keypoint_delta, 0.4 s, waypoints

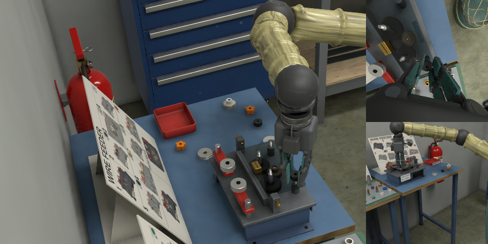R 156 874 918, 0 100 -1, 92 -1 -40, 20. Camera 1009, -7 61 79, 99 11 0

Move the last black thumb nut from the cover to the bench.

R499480501519499491483499508
